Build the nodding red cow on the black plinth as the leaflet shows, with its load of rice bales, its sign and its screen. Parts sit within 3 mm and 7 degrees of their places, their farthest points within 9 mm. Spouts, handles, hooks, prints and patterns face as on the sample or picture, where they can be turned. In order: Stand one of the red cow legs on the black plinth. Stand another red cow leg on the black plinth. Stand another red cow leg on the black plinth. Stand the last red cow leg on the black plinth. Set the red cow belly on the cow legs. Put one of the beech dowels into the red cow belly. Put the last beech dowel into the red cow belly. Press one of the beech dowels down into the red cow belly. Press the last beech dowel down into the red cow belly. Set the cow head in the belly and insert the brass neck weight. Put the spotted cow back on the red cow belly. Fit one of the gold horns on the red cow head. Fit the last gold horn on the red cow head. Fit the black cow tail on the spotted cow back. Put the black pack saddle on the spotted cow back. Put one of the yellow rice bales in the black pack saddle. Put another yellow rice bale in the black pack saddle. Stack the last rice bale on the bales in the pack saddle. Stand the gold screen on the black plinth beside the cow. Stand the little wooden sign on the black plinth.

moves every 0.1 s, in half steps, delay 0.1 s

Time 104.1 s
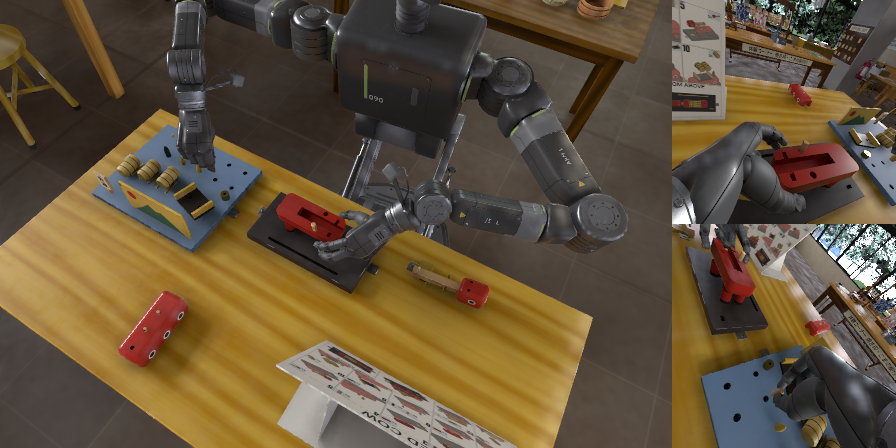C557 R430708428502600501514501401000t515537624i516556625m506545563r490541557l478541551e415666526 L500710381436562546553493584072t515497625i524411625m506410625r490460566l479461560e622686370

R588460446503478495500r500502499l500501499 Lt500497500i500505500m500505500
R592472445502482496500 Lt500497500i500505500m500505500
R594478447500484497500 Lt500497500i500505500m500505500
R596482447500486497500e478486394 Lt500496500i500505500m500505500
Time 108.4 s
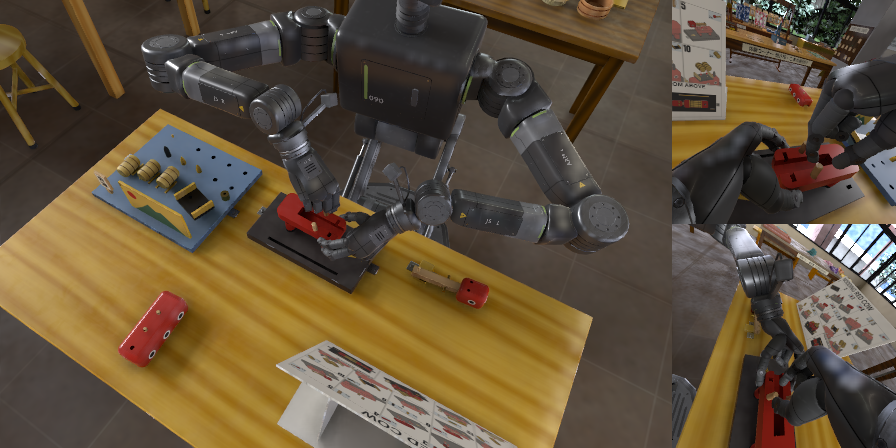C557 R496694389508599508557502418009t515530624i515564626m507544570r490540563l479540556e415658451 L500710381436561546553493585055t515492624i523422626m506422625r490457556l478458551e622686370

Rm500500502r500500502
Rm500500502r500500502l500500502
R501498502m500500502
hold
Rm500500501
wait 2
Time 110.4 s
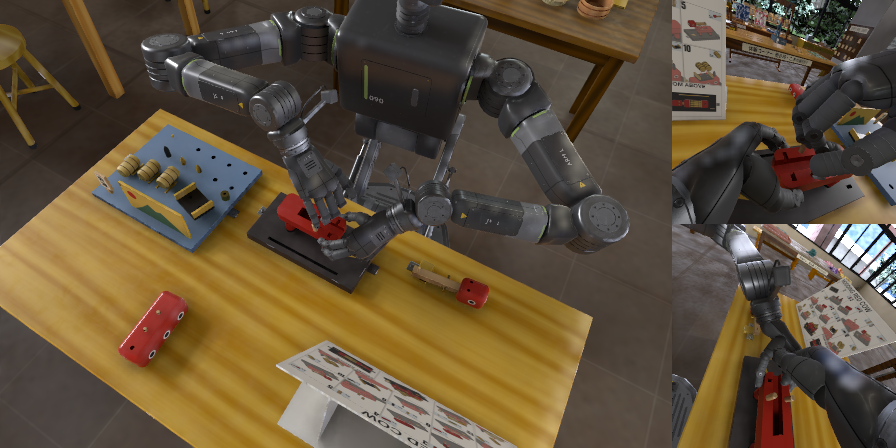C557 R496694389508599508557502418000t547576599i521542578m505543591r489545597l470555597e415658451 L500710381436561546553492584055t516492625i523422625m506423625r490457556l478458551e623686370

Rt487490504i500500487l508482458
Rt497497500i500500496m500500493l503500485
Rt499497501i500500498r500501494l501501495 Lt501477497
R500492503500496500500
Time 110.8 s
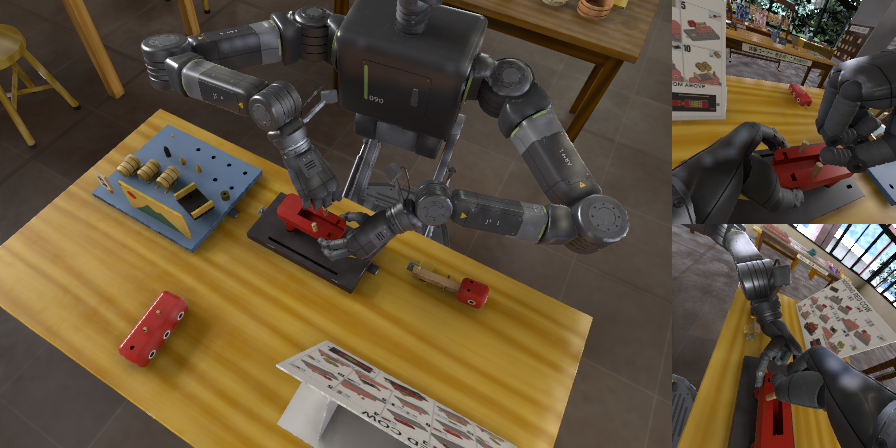C557 R496694389508599508557502418000t535567601i521542564m505540565r490536562l478537557e415658451 L500710381436561546553493584055t516492625i523422625m506423625r490457556l478458551e623686370

R500484503500490500500
R500482500499480498500r500501499l500500499
R499488498499470498500
R493498498500464500500e501510494
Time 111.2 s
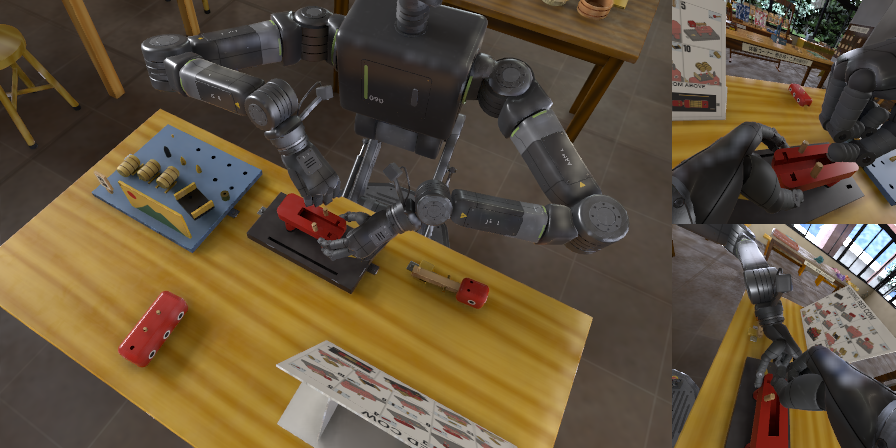C557 R496692389507599509570501429000t535565602i521542564m505540564r490538559l478537555e416659450 L500710381436561546553492584055t515492624i523422625m506422625r490457556l478458551e623686370

R489506496500462500500
R485516494499462498500
R480526491500460497500
R476532489500462500500
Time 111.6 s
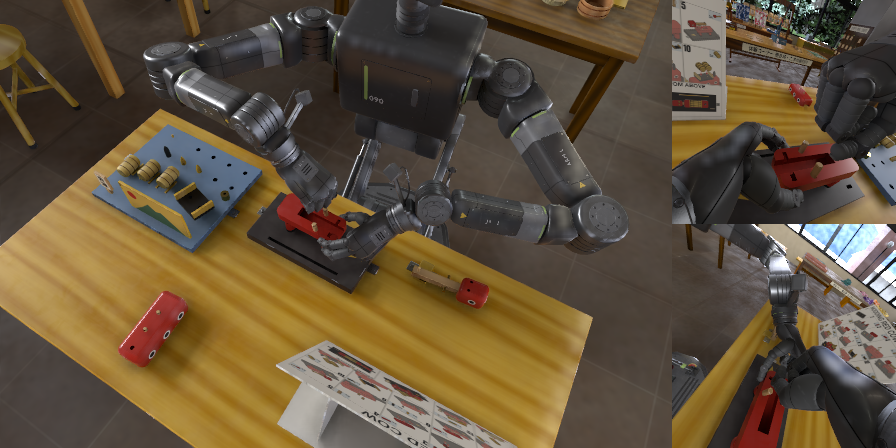C557 R492695387506599511585501448000t535565602i521542564m505540564r490538559l478537555e416664448 L500710381436562546553492584055t515492624i523422625m506422625r490457556l478458551e623686370

R471536487500462500500
R474534487500462500500
R478530489500462500500 Lt500478497
R484524493500462500500
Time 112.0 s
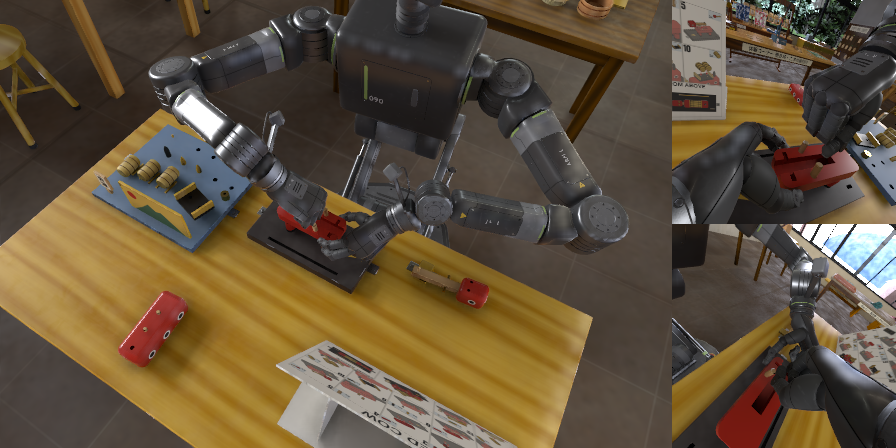C557 R487703384503599512597500476000t535565602i521542564m505540564r490538559l478537555e419670444 L500710381436561546553492584055t515492624i523422625m506422625r490457556l478458551e623686370

R489518496499462498500e517510476
R493514498499466498500
R498512501498474501500
R500510503500484500500
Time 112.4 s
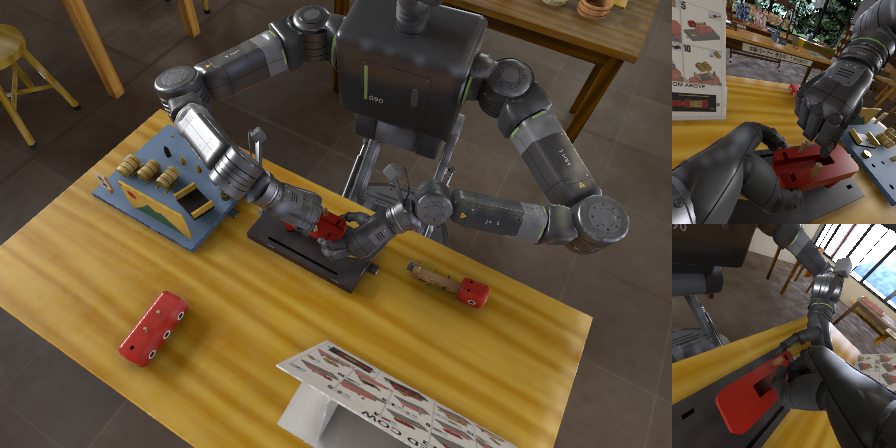C557 R485706384501599512600500496000t535565602i521542564m505540564r490538559l478537555e422672440 L500710381436561546553492584055t515492624i523422625m506422625r490457556l478458551e623686370

R501506502
R501500502500498500500
R500498503
hold
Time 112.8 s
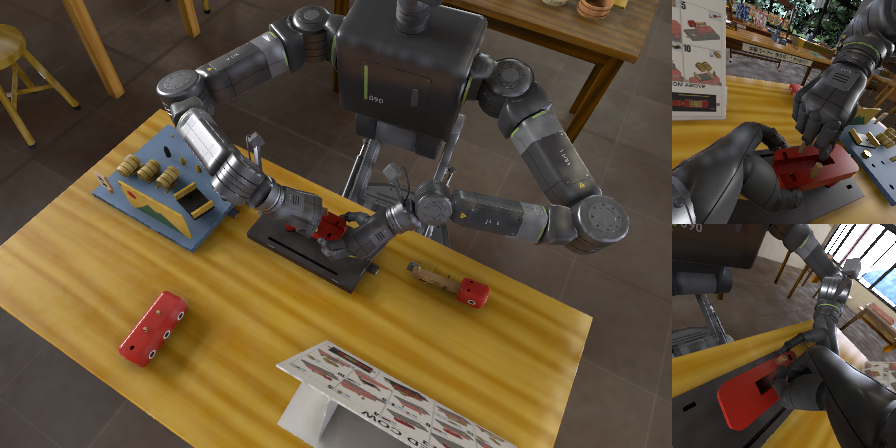C557 R485707384501599512600499500000t535565602i521542564m505540564r490538559l478537555e422673440 L500710381436561546553492585055t515492624i523422625m506422625r490457556l478458551e623686370

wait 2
R501502502
R500506503500502503500
R501510504
R501508504
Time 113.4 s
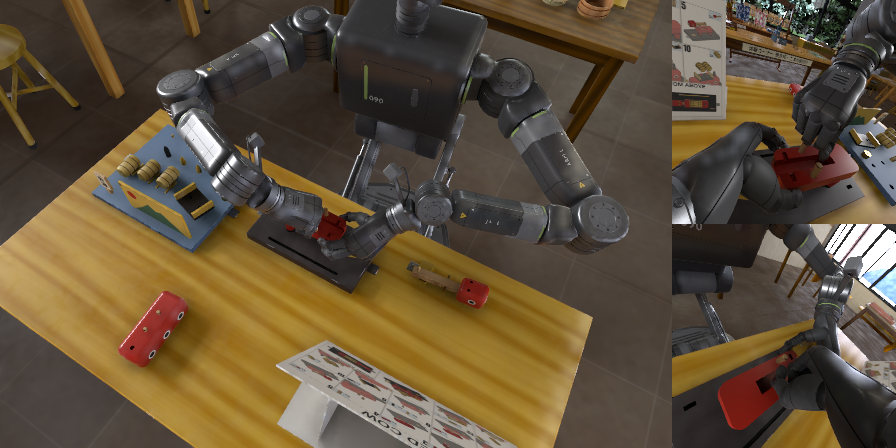C557 R485708384500599512600501499000t535565602i521542564m505540564r490538559l478537555e422673440 L500710381436561546553492585055t515492624i523422625m506422625r490457556l478458551e623686370

hold
hold
R500510503
R498516504
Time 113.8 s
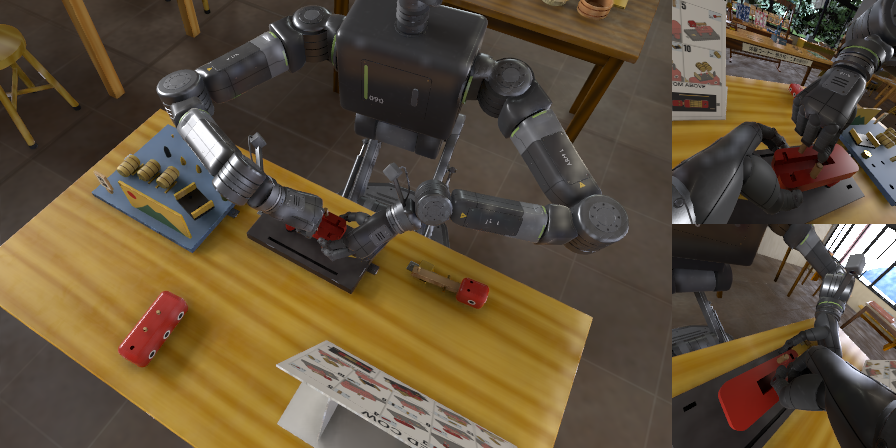C557 R486708384500599512600500499000t535565602i521542564m505540564r490538559l478537555e422673440 L500710381436561546553493585055t515492624i523422625m506422625r490457556l478458551e622686370

R498520504
R498520504
R498522504m500501500
R497522503
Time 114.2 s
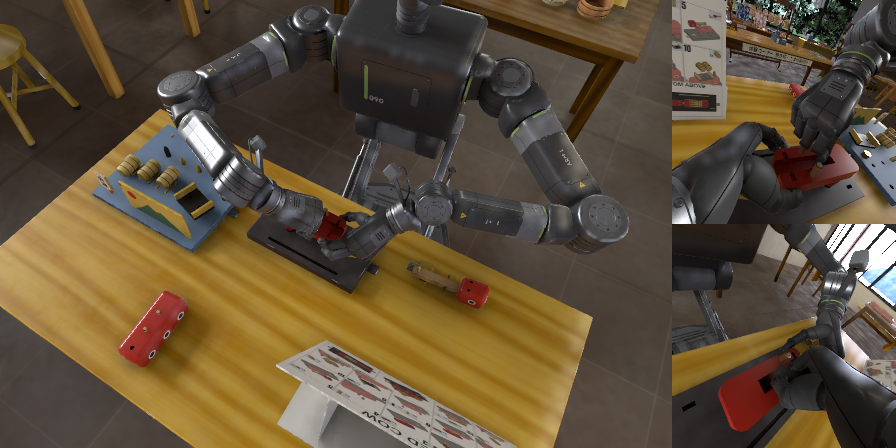C557 R486710384500599511600500499000t535565602i521542564m505540564r490538559l478537555e422675440 L500710381436561546553492585055t515492624i523422625m506422625r490457556l478458551e622686370

hold
hold
R495520507
hold
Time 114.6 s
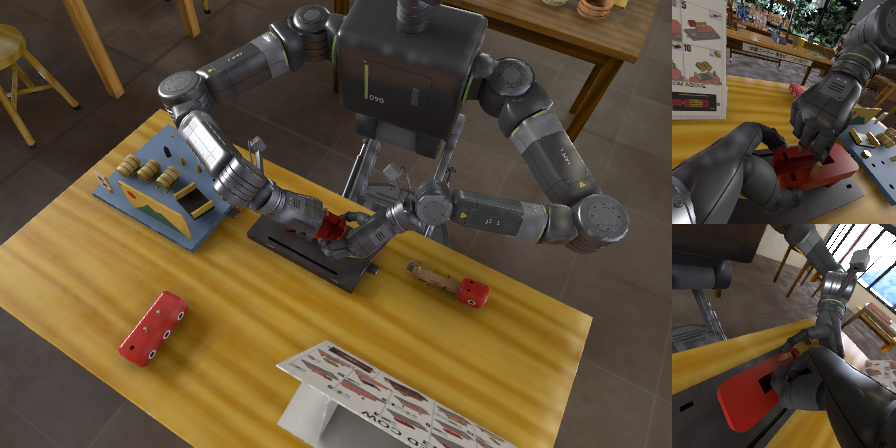C557 R486710384501599510600499499000t535565602i521542564m505540564r490538559l478537555e422675441 L500710381436561546553492584055t515491624i523422625m506422625r490457556l478458551e622686370

hold
R495520507
R494520508m501500500
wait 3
R497508505
R500496503m499500500
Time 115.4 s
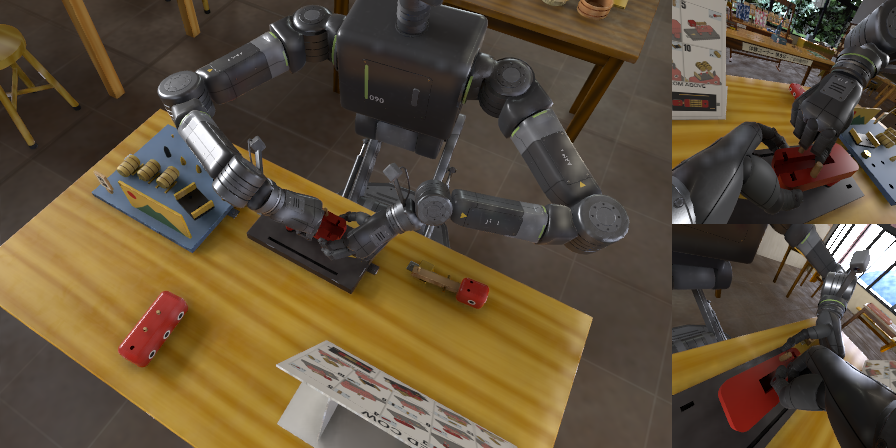C557 R486710384501599511600499499000t535565602i521542564m506540564r490538559l478537555e422675441 L500710381436561546553492584055t515491624i523422625m506422625r490457556l478458551e622686370

R504482505m499500500
R507470512
R518468529500498500500e494480508
R526474541
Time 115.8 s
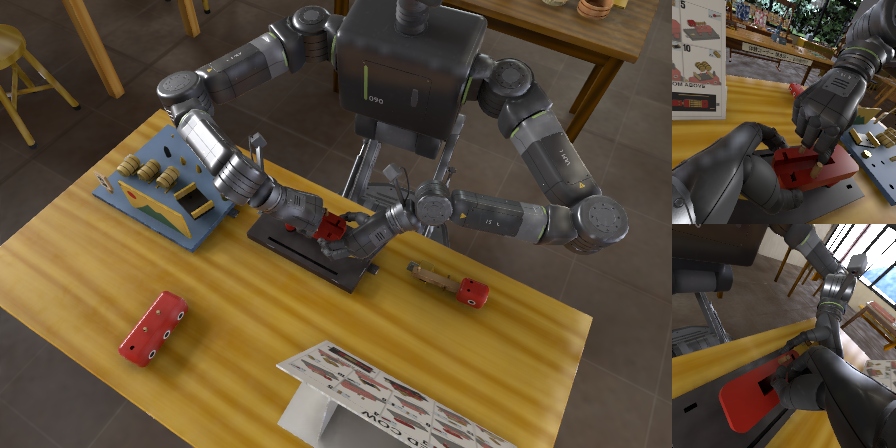C557 R486707386500599512600500499000t535565602i521542564m505540564r490538559l478537555e421672441 L500710381436561546553492584055t515492624i523422625m506422625r490457556l478458551e622686370

R523488538
R516502526
R509506514
hold
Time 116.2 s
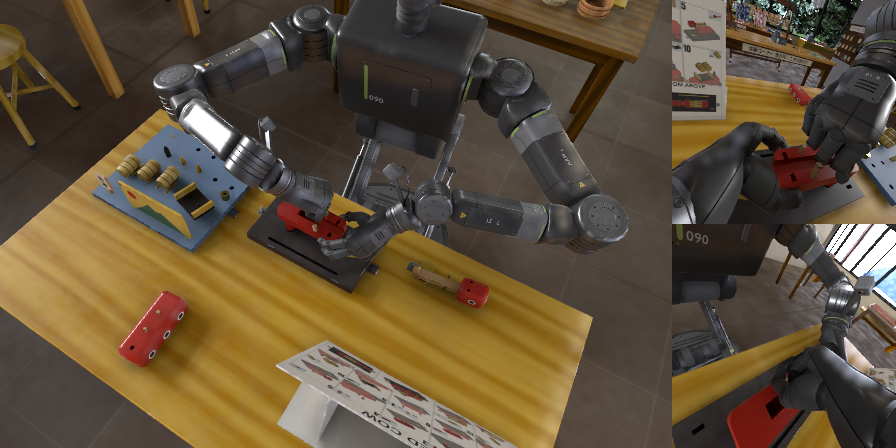C557 R490705392500599512600500500000t535565602i521542564m505540564r490538559l478537555e420672443 L500710381436562546553492584055t515492624i523422625m506422625r490457556l478458551e622686370

hold
hold
R500504503
R501508504
R501510507
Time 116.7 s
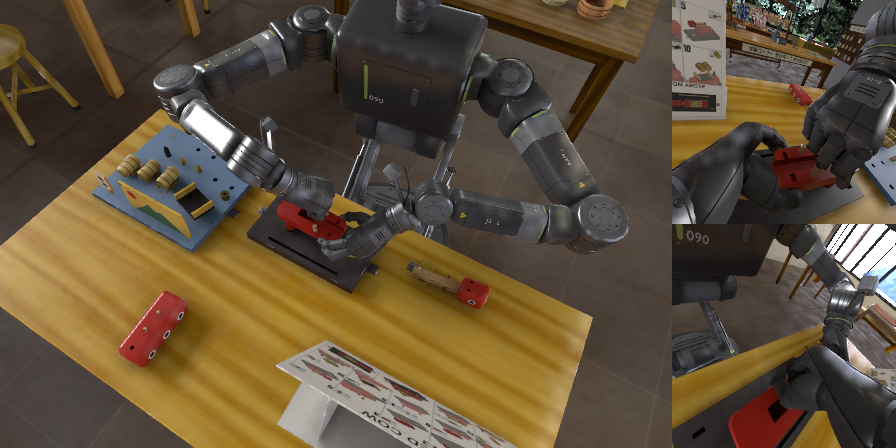C557 R491706392500599512600500499000t535565602i521542564m505540564r490538559l478537555e420673443 L500710381436561546553492584055t515492624i523422625m506422625r490457556l478458551e622686370

R502510509
hold
hold
L500498500
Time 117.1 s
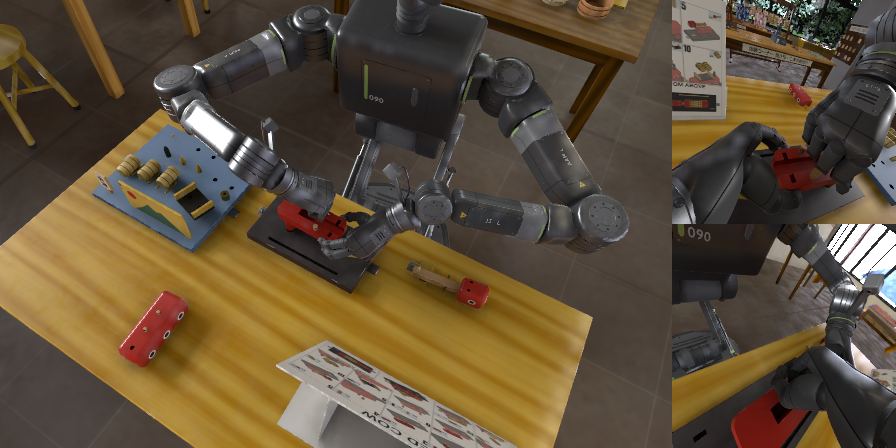C557 R491707393500599512600500500000t535565602i521542564m505540564r490538559l478537555e420673443 L500710381436561545553493585055t513492624i523422625m506422625r490457556l478458551e623686370

hold
hold
R498510501
R497516503 Lt503477498m500511497
R497520503
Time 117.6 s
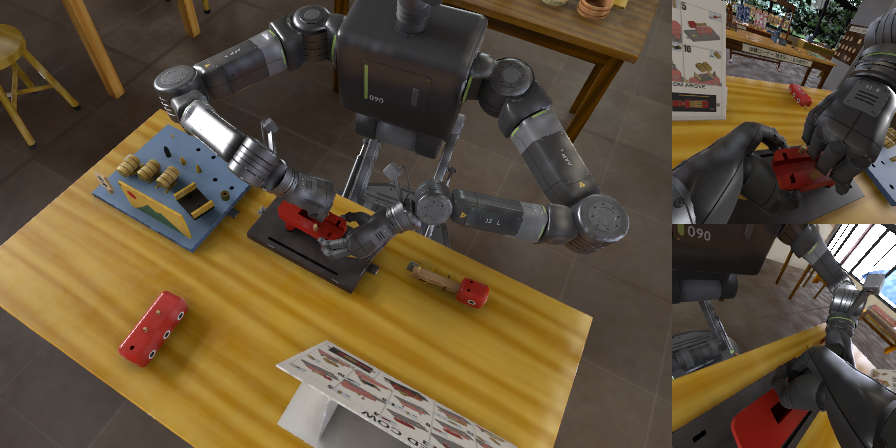C557 R491708393501599512600499500000t535565602i521542564m505540564r490538559l478537555e419674444 L500710381436562545553493585055t513492624i523423625m507422625r490457556l478458551e622686370

R497522503
R498522501
R496522501 Lt505477498
R496518501501500502500m501500501
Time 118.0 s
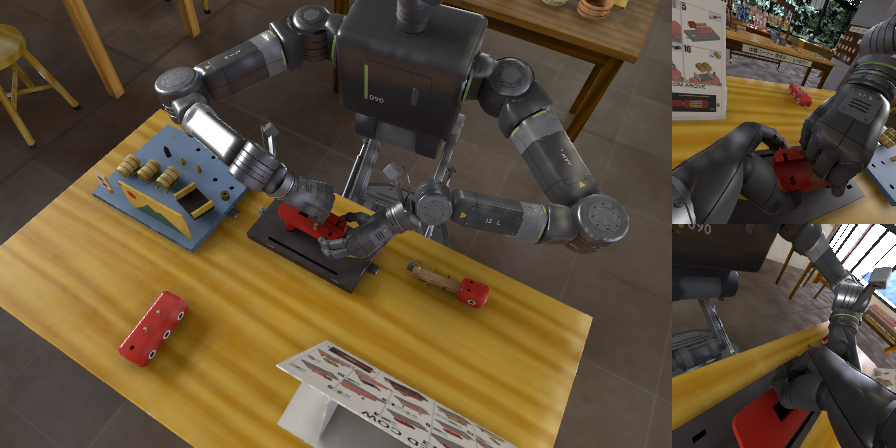C557 R491710393501599511600499500000t535565602i521542564m505540563r490538559l478537555e419675444 L500710381436562545553493585055t512493624i523424625m507423625r490457556l478458551e622686371

hold
R497516503
Rm500501501 Lt507476498
hold
R498510501
R498498501m500501502
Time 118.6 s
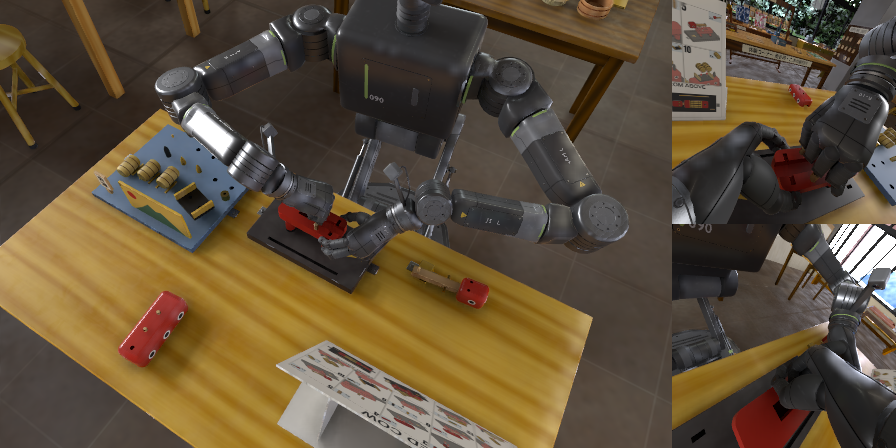C557 R491710393502599511600498500000t535565602i521542564m506540563r490538559l478537555e419675444 L500710381435562545553493585055t513493624i523424625m507423625r490457556l478458551e623686371

R500482503
R501460502m500501502e501474494
R503442503m500501500e501466494
R503434503m500500499e502466493
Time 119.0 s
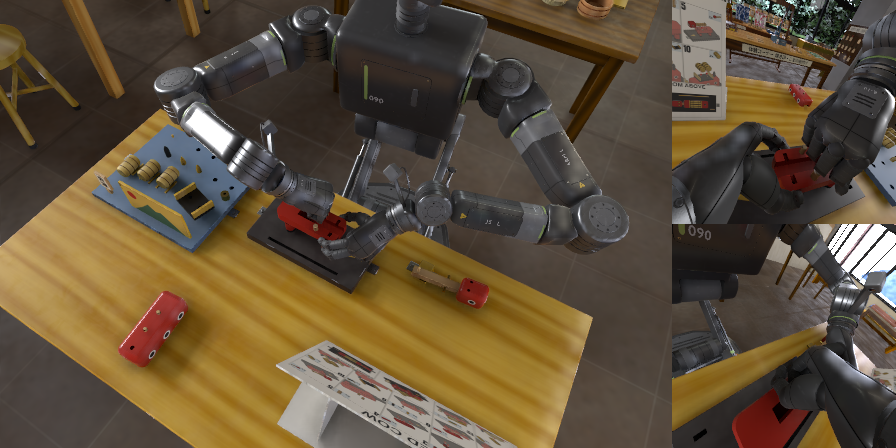C557 R491705393501599512600500500000t535565602i521542564m506541565r490538559l478537555e419671443 L500710380436561546553493584055t516493624i523424625m507423625r490457556l478458551e623686370

R501448502e502476496
R500472500m500499499
hold
hold
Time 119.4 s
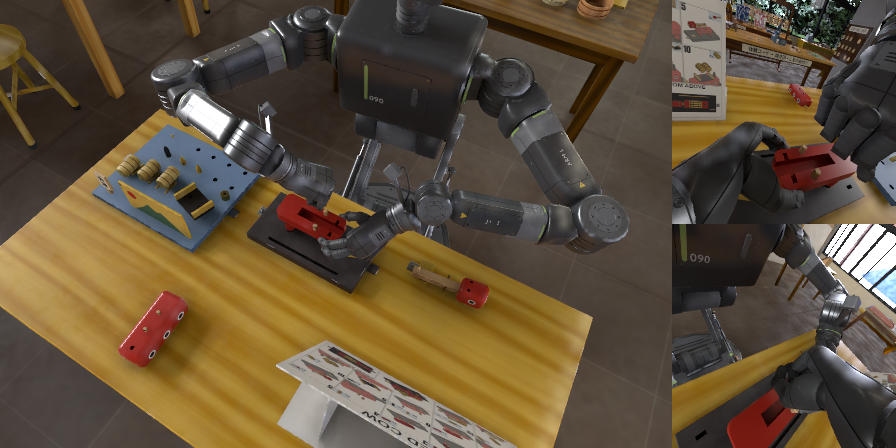C557 R491697393500599512600500500000t535565602i521542564m506540564r490538559l478537555e420668442 L500710381436561546553493584055t517493625i523423625m507423625r490457556l478458551e623686370

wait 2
Rt499499502i500498504m500500501
Rt499486512i499492523m500498512
Rt494460523i501512552m499510541r500500502l500500501
Rt490442521i504550558m500541557r500500503l501501503 Lt501476498m499509498
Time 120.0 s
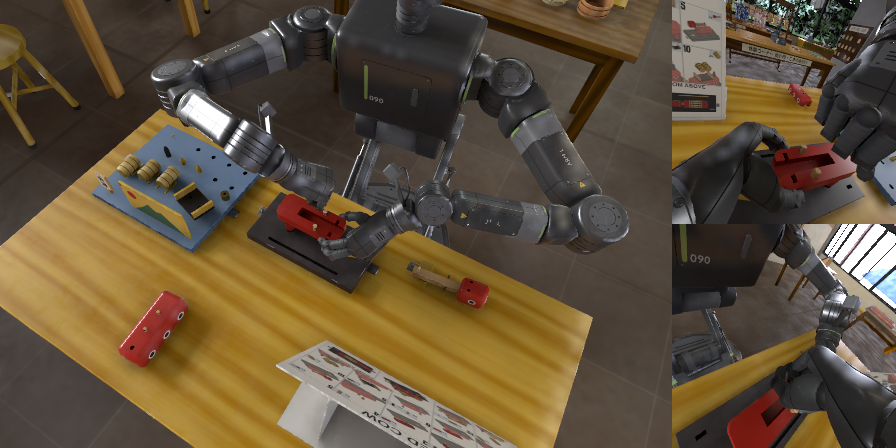C557 R491697393500599512600500500000t535556610i520535577m506538571r490538559l478537555e420668442 L500710381436561546553493584055t517493625i523423625m507423625r490457556l478458551e623686370

Rt484443509i506569537m500565546r500502506
Rt486459498i502553507m501556520r500502506
Rt490478495m501531502l500500501
Ri499507498r500501501l500500501
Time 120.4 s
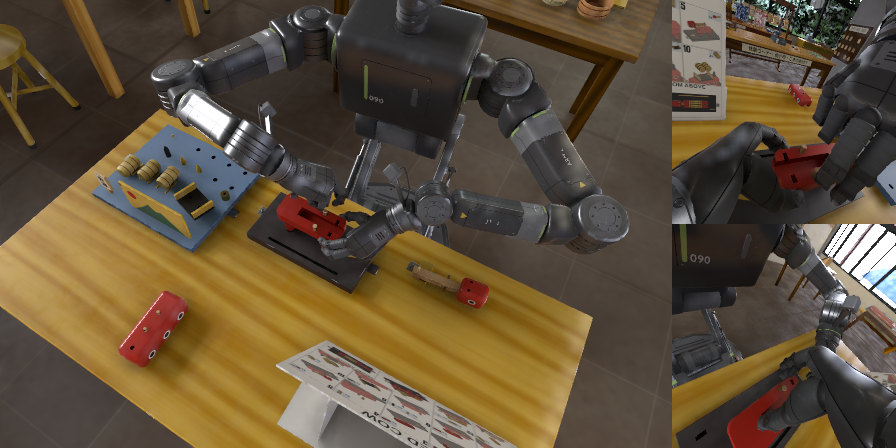C557 R491697393500599512600500500092t519494625i524602625m506600626r490539565l479538558e420668442 L500710381436561546553493584055t516492625i523423625m506423625r490457556l478458551e623686370

Rt498496499r500501500
Rt499499500l501501501
Lt501482499i500508499m500507498
Rl500501501 Lt500494500i500503500m500502500
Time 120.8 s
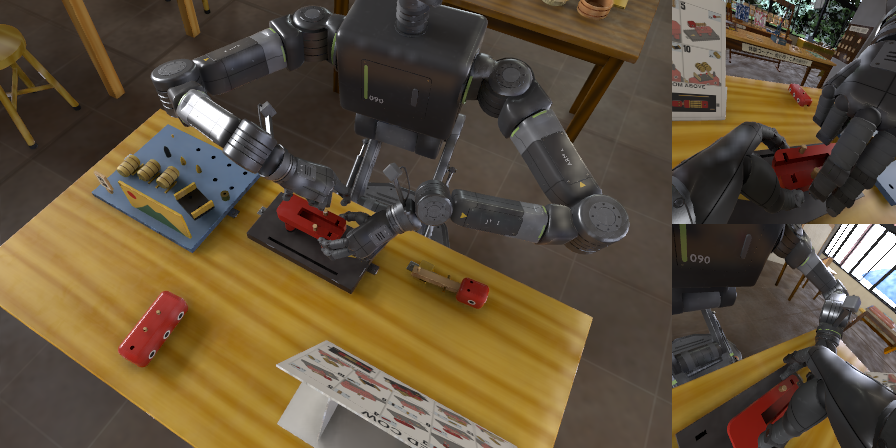C557 R491697393500599512600500500096t515488623i524606624m506606625r490541566l479539559e420668442 L500710381436561546553493584055t516493625i524423625m507423625r490457556l478458551e623686370

Rl500500501 L501500502498500501500t500501500i500499500m500499500
Lt500501500m500499500
Lt500501500i500498500m500498500
Lt500502500i500498500m500498500
L501496502t500505500i500493500m500493500r500501501l500501501
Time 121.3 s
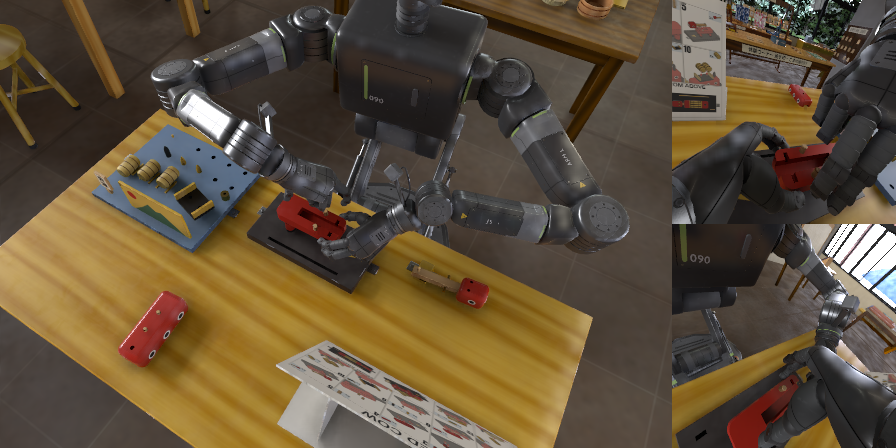C557 R491697393500599512600500500096t515488623i524606624m506606625r490541566l479539560e420668442 L500710381435561546553493584060t516495625i524420625m507421625r490457556l478458551e623686371

L507490496t499507500i500489500m500488500r500500503l501503503
L516482492t499504500r500501505l500501504
L523476487t499500500r500501503l500501503
L524474485t499497500i500498500r500502506l500501505
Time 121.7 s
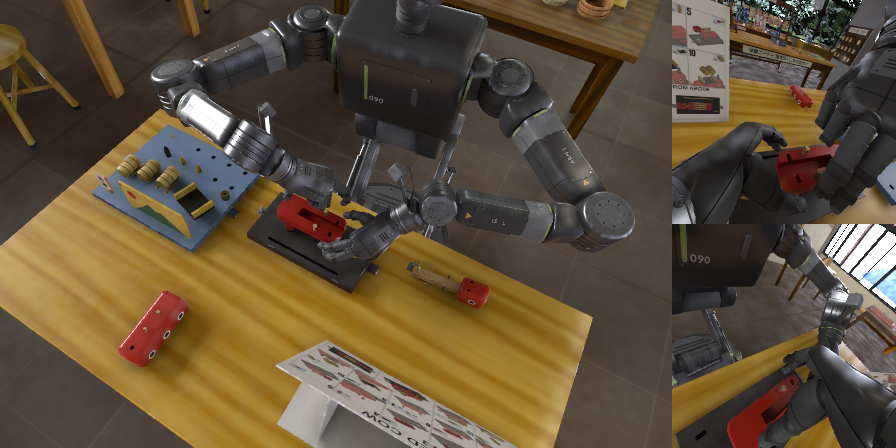C557 R491697393500599512600500500096t515488623i524606624m506606625r490541566l479539560e420668442 L503708379435561545553493584077t516501625i524410625m507409625r490458560l478460554e626683371

L517482489
R500498503 Lt500498500r500501504l501500504
Ll501500502
Lr500500501
